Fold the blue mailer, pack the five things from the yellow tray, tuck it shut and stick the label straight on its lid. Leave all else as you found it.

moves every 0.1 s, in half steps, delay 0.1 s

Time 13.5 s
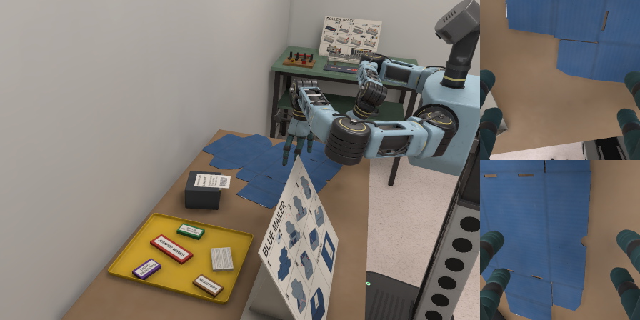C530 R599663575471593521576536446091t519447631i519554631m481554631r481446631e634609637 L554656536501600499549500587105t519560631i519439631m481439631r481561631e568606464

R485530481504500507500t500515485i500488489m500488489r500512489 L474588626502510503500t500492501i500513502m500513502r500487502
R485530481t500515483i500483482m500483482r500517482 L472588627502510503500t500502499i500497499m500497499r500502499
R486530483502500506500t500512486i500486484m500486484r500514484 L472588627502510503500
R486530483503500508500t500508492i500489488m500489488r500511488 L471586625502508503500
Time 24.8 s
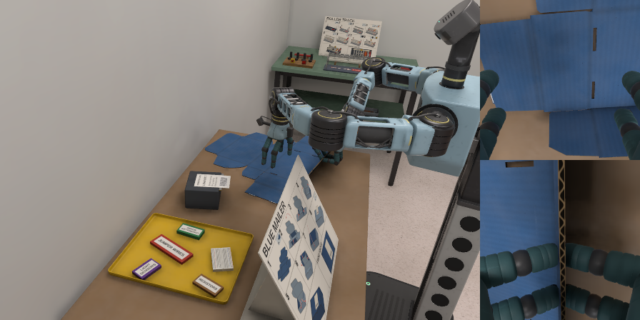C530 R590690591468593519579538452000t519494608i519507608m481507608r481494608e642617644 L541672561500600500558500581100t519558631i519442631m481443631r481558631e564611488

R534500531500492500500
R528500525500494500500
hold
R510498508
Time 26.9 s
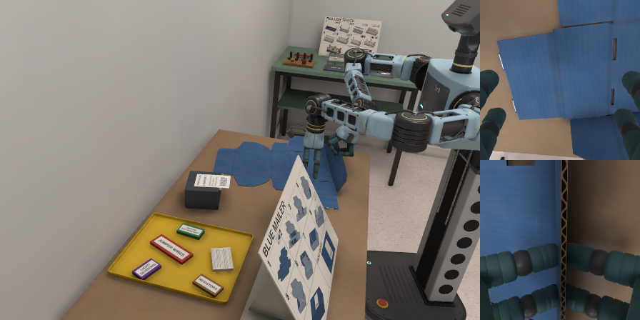C530 R603690602462593501593538496000t519494608i519507608m481507608r481494608e629615672 L569672546500600500517500599100t519558631i519442631m481443631r481558631e619611489

B497489512
hold
hold
hold
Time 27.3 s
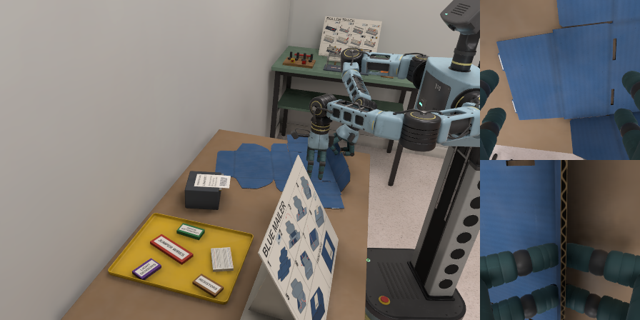C530 R603690602462593500593538499000t519494608i519507608m481507608r481494608e626615674 L572672545500600500513500599100t519558631i519442631m481443631r481558631e626611491

hold
hold
hold
hold
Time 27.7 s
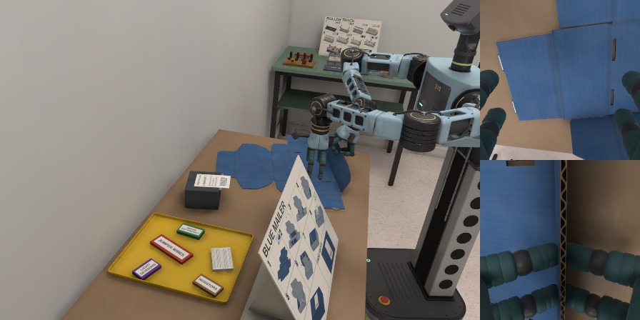C530 R604690602462593500593538500000t519494608i519507608m481507608r481494608e626615674 L572672545500600500513500599100t519558631i519442631m481443631r481558631e626611491

hold
L499522543500494500500
L495544589500490500500
L490564625500486500500
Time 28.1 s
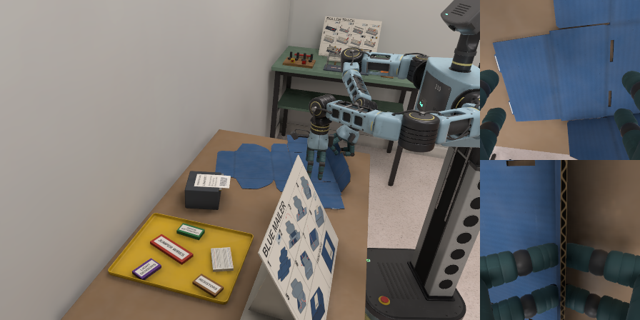C530 R604690602462593500593538500000t519494608i519507608m481507608r481494608e626615674 L571674548500600500512500599100t519558631i519442631m481443631r481558631e625611492

L490572640500484500500
L492576636501484502500e473538624
L495576622501484502500
L497570588
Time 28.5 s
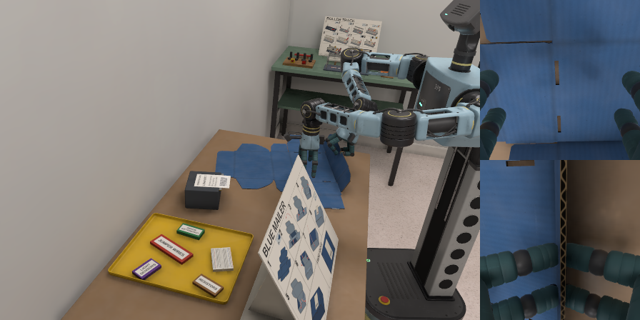C530 R603690602462593500593538500000t519494608i519507608m481507608r481494608e626615674 L569685569502600500504500600100t519558631i519442631m481443631r481558631e619617510

L499564553
L499558524
Rt500506495i500490491m500490492r500509493 L501552509
Rt500502499i500496498m500496498r500503498 L501534502
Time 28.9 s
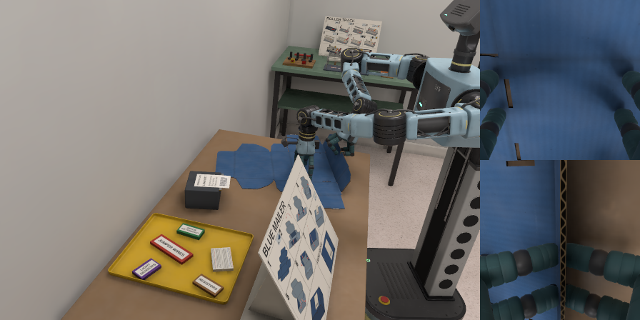C530 R603690602462593500593538500000t519494608i519507608m481507608r481494608e626616674 L569695578501600500500500600100t519558631i519442631m481443631r481558631e619623522

Rt500499500i500501500m500501500r500499500
Rt500497500i500503500m500503500r500497500 L502520499
Rt500495499i500505499m500505499r500495499
Rt500486499i500513499m500513499r500487499
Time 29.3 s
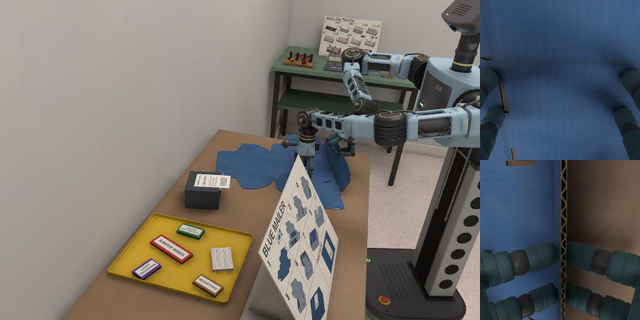C530 R604690602462593500593538500002t519491609i519510609m481509610r481491609e626616674 L569696578500600500500500600100t519558631i519441631m481442631r481558631e619624523

Rt500488500r500488500 Lm500500501
Rt500492501i500508501m500508500r500492501 Li500501501
Rt500498501
Rr500499500
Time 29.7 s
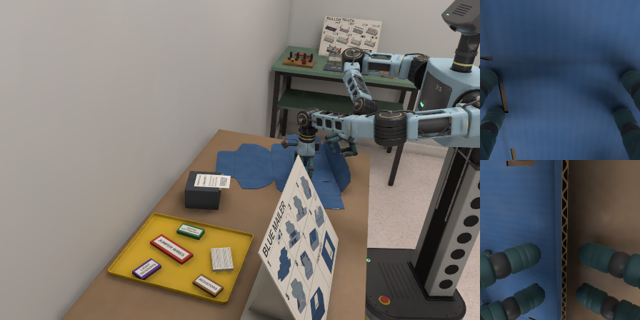C530 R604690602462593500593538500026t519479609i519521609m481521609r481480609e626616674 L569696578500600500500500600100t519558631i519441631m481441631r481558631e619624523

R502496499t500496501i500504501m500504501r500495501 Lm500501501
R507478500r500495500 Lr500501500
R514456500 Li500502501
R519440500i500502500m500502500r500498500
R521436499502498499500
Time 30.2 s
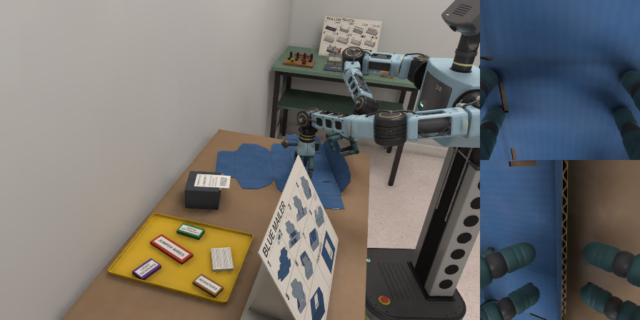C530 R604688602462593500593538500032t519476610i519524610m481523610r481476610e627614675 L569696578500600500500500600100t519558631i519441631m481441631r481558631e619624523

R514452500
R507472500 Lm500501500
hold
hold
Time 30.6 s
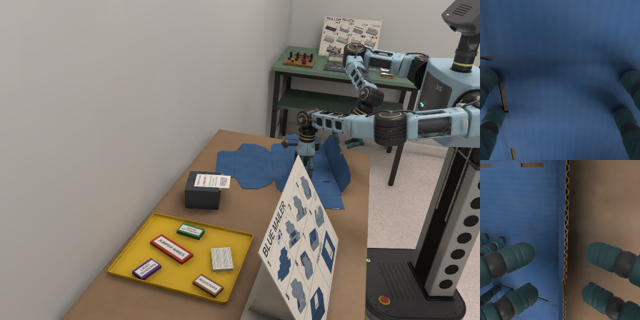C530 R607679602462593500593538500034t519475610i519525610m481525610r481475609e627611676 L569696578500600500500500600100t519558631i519441631m481442631r481558631e619624523

Li500503500
Lt500501500
Lm500502500
Lr500501500
R496502498
L502520499i500503501m500501501
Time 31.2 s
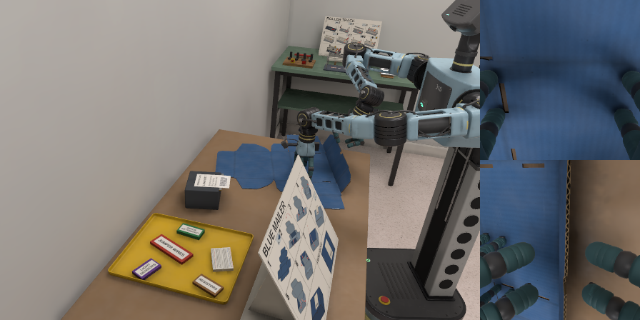C530 R608678602462593500593538501034t519475610i519525610m481525610r481475609e627610676 L569696578500600500500500600100t519558631i519442631m481442631r481558631e619624523

hold
hold
hold
R498500542498502494500t500489508i500510508m500510508r500490508 Li500503502
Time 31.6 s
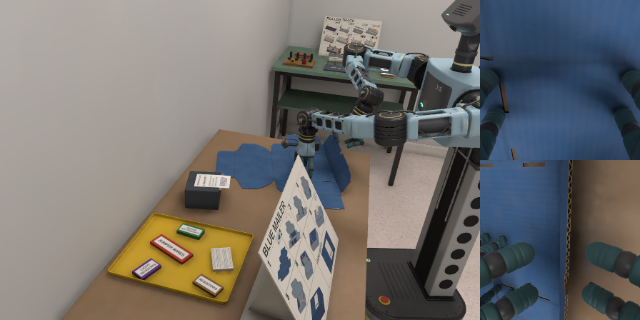C530 R607679602463593500593537500034t519475610i519525610m481525610r481475609e627610676 L569696578500600500500500600100t519558631i519442631m481442631r481558631e619624523

R497498585500502488500
R494496620499502484500
R495496634500502481500e602488608 Lm500501501
R494496635501504480500m500502501r500498501e609492599
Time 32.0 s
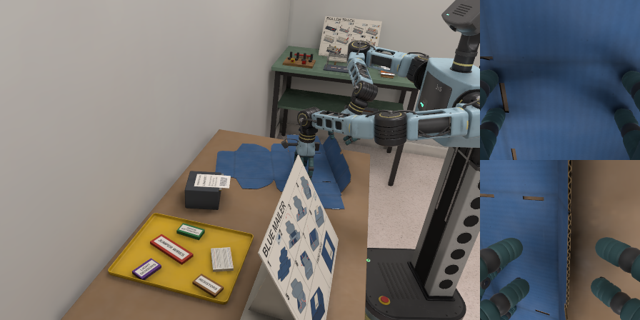C530 R607678615468595500595532500053t519465618i519534617m481534617r481466617e634610686 L569696578500600500500500600100t519558631i519442631m481442631r481558631e619624523

R495502629501504480500e603498579 Lt500500501
R487522601500504486500
R478544569501502490500
R470564538 Lm500502501
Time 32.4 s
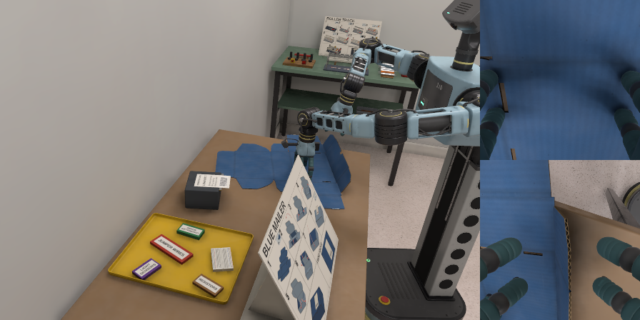C530 R606680634477597500597523498054t519464618i519535618m481535618r481465618e651610700 L569696578500600500500500600100t518558632i519441631m481441631r481558631e619624523

R468572516 Lt500499500i500505501m500505501r500496501
R467576504 Lt500495501i500510502m500511502r500489502
R462570500 Lt500490501i500517502m500517502r500483502
R449542502500500500500 L503522498500500500500
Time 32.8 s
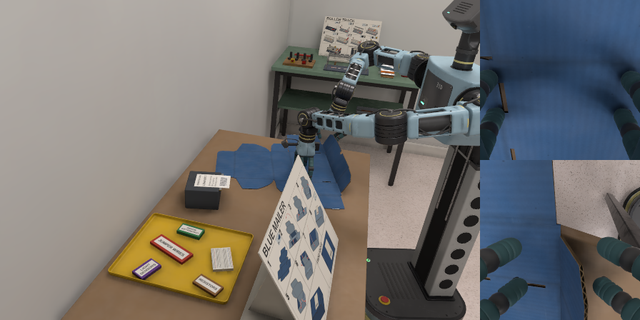C530 R602689637479598500598521498054t519464618i519535618m481535618r481465618e650613699 L569696578500600500500500600100t518558632i519441631m481441631r481558631e619623523

R433510500 Lt500492501i500514502m500515502r500486502
R425484491 L502522496t500495501i500509502m500509502r500492502
R421472477e454486465 Lt500498500i500506501m500506501r500495501
R429472455e444484453 Lt500499500i500504501m500504501r500497501
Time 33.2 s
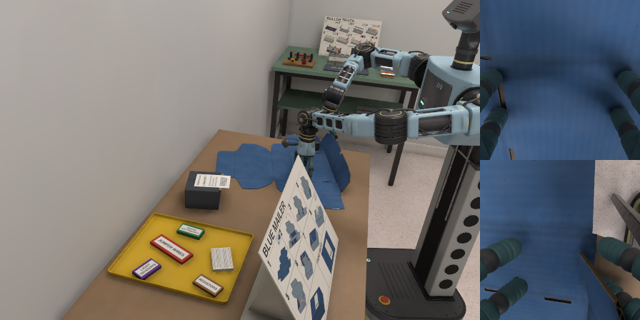C530 R591693637480598500598520498054t519464618i519535618m481536618r481465618e645614696 L569696579499600500500500600093t518554632i519445632m481444631r481555631e619623523

R438474437 Lt500501500i500502501m500502501r500498501
R459482424 Li500501501r500499501
R479490426 Lt500501500m500501500
R500500474m500499499 Lt500501500i500499500m500500501r500500501
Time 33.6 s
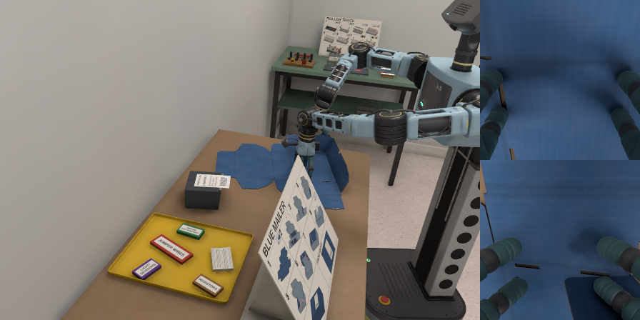C530 R582690628479598500598521498054t519464618i519535618m481536618r481465618e636612688 L569696578499600500500500600094t518555631i519445632m481445631r481555631e619624523

R515506535m500499499
R535514580 Lt500501500m500499500r500501500
R555518593 Lt500501500
R579522568
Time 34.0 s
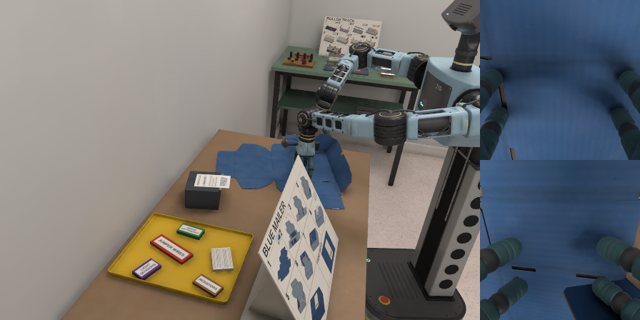C530 R585690633479598500598521498054t519464618i519535618m481534617r481465618e638613690 L569696578500600500500500600095t518556631i519445632m481445631r481555631e619624523

R597524533m500501501 Li500499500
R592522491
R572516461e501502502
R535506444
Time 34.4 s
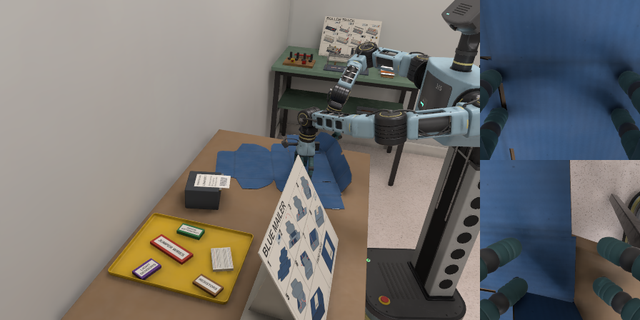C530 R599694638478598500598522498054t519464618i519535618m481535618r481465618e649614698 L569696578499600500500500600095t518556632i519445631m481445631r481555631e619624523

R502496437
R484492434
R483494430
R494498428
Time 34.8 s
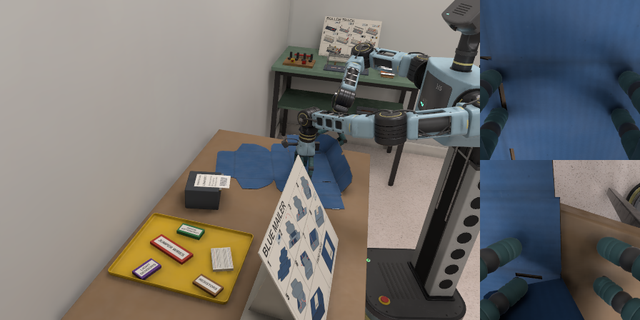C530 R600694629479598501598521498054t519464618i519535618m481535618r481465618e643614694 L569696578499600500500500600095t518556632i519445631m481445631r481555631e619624523

R506504427
R519508433
R529512441
R535514454
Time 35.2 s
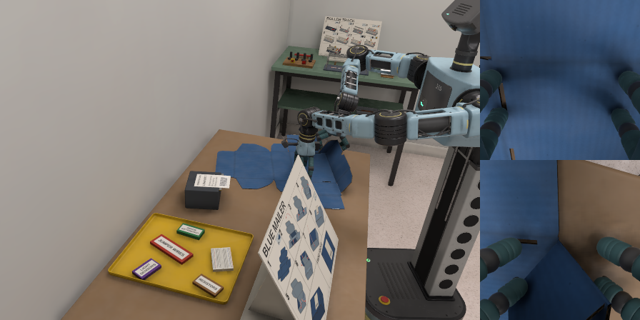C530 R601694619479598501598521498054t519464618i519535618m481535618r481465618e635615687 L569696578499600500500500600095t518556632i519445631m481445631r481555631e619624523

R535514466
R525510479
R510504494
R484484520
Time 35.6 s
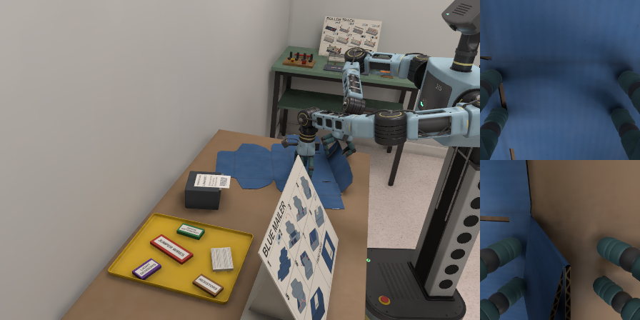C530 R606696613479598500598521498054t519464618i519535618m481535618r481465618e632617683 L569696578499600500500500600095t518556632i519445631m481445631r481555631e619624523

R464464547
R471436566
R495418570
R523406566
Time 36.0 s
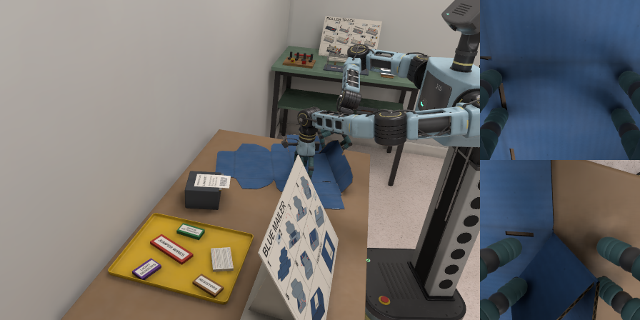C530 R603690620479598500598521498054t519464618i519535618m481535618r481465618e636615687 L569696578499600500500500600095t518556632i519445631m481445631r481555631e619624523

R536404556e571458559
R531430537e552468540
R517460520e527482516
hold
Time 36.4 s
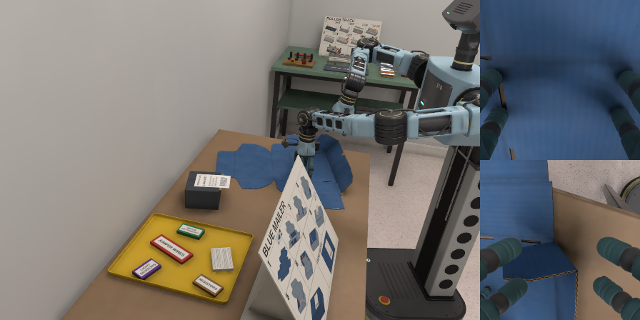C530 R607676628478598500598522498054t519464618i519535618m481535618r481465618e647609697 L569696578499600500500500600095t518556632i519445631m481445631r481555631e619624523

hold
hold
hold
hold
R473508503492522491500t500510492i500490492m500490492r500510492
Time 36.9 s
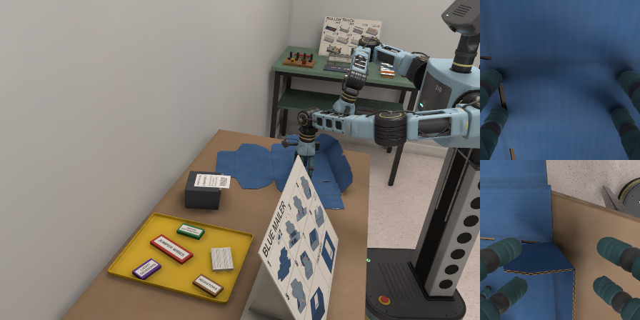C530 R608675629479598500598521498054t519464618i519535618m481535618r481465618e648608698 L569696578499600500500500600095t518556632i519445631m481445631r481555631e619624523

R445516507482542483500t500504499i500494499m500494499r500506499
R424524511476558477500t500505497i500495496m500495496r500505496
R415526512474564474500t500503497i500497497m500497497r500503497
R413526513471566473500t500503496i500498496
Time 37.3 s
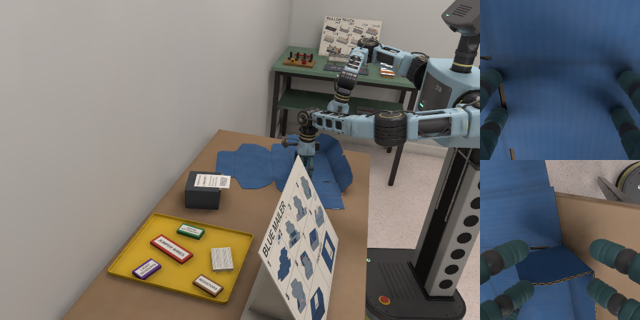C530 R603677630484599498598515484042t519470615i519529614m481529615r481471614e646609697 L569696578499600500500500600095t518556632i519445631m481445631r481555631e619624523

R412526514471568473500t500502497i500498497m500498497r500502497
R412526514472568475500t500502498i500498498m500498498r500502498
R412528514472568475500t500504498i500495498m500494498r500505498e468518473
R412530514472568475500t500508496i500488494m500488494r500512494
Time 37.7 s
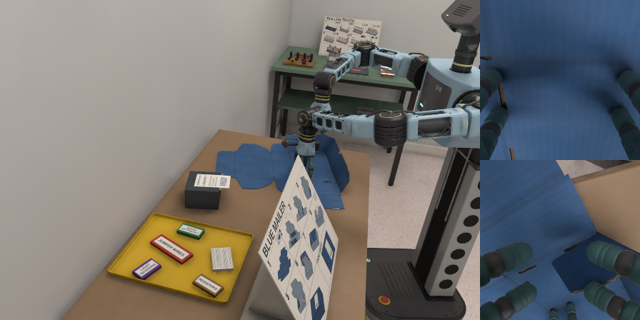C530 R588681632498599484584493446036t519474611i519526611m481526611r481474611e642612694 L569696578499600500500500600095t518556632i519445631m481445631r481555631e619624523

R412530514472568475500t500511494i500484491m500484491r500516491
R413530513472568475500t500498500i500503500m500503500r500497500
R413528513472568475500t500494502i500509503
R414528515472568475500i500511505r500489505
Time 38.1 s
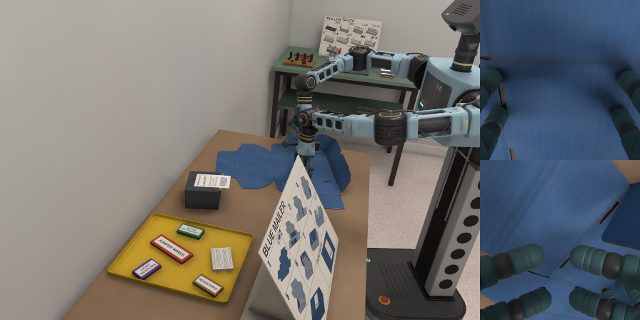C530 R574686634504595468556472422017t519482607i519514605m481514605r481486605e637616688 L569696578499600500500500600095t518556632i519445631m481445631r481555631e619624523

R414528515472568475500
R416534514473566477500t500499501
R423540509476562477500
R444548502483546485500
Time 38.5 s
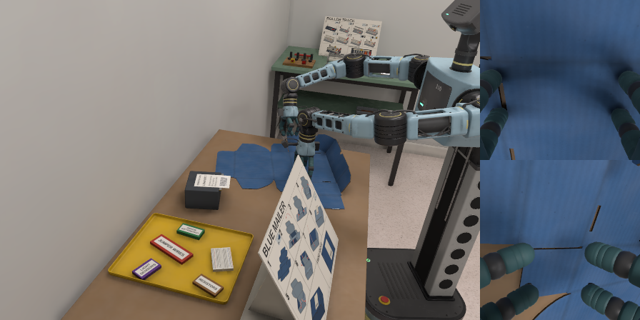C530 R561690636503588453519453414034t519475609i519525610m481524609r481475610e631623680 L569696578499600500500500600095t518556632i519445631m481445631r481555631e619624523

R467552493490528492500
R485542484
R495526477
R497510473
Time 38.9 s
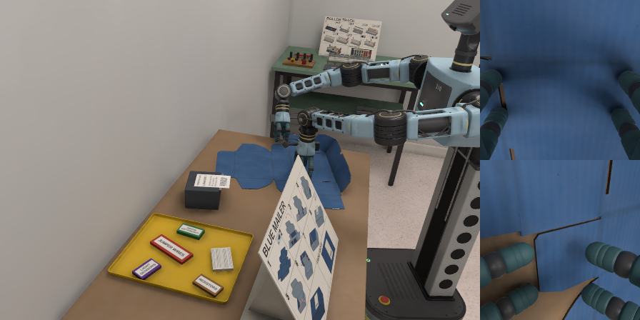C530 R554697636499584445499445416034t519475610i519525610m481524609r481475610e627629671 L569696578499600500500500600095t518556632i519445631m481445631r481555631e619624523

R499504469500500500500e494496490
R500500474497500499500
R500494474490500499500
R499486477479500501500
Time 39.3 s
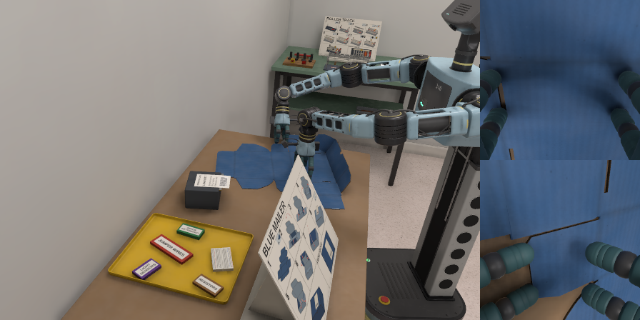C530 R553698634498584446498446416034t519475609i519525610m481525609r481475609e627629671 L569696579499600500500500600096t518555632i519444631m481444631r481554631e619624523

R500478478469500501500 Lr500503500
R500470481465500501500t500501500i500499500m500499500r500501500 Lt500501500
R501468483465500501500t500503498i500496498m500496498r500504498
R500468478467500500500t500504498i500495498m500495498r500505498
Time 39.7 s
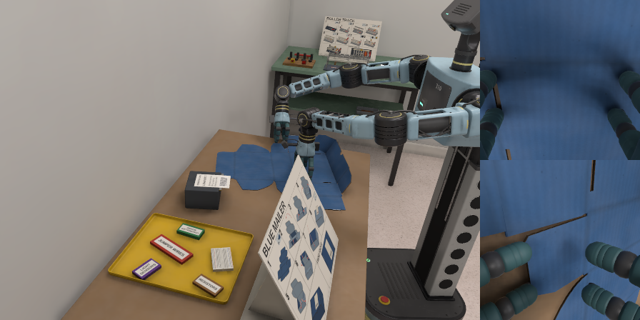C530 R553695633499578438498438422036t519473611i519525610m481525609r481474610e627630671 L569696578500600501499499600099t518556632i519441631m481441630r481552631e619624522

R502468473471500499500
R501464464t500501500i500503501m500503501r500498501
R500460452488502500500t500499502r500496502
R501460442r500494503
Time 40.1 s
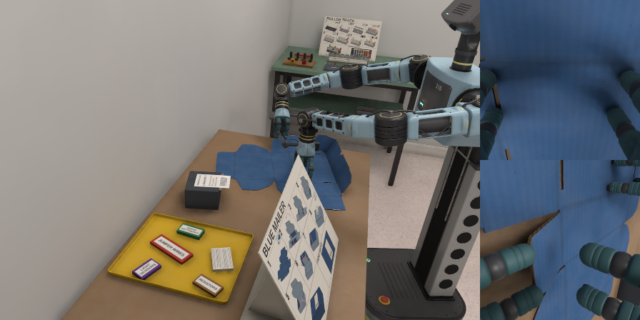C530 R553688631499567425499425433029t519476608i519521608m481521608r481479608e627631670 L569696578500600501499499600100t518557632i519440630m481440630r481552631e619624522

R500466433t500498503
R498478427t500497503r500494502
R499488425497500499500t500496504r500493503e492494491
R497504426500500500500t500495504 L502522499497500499500
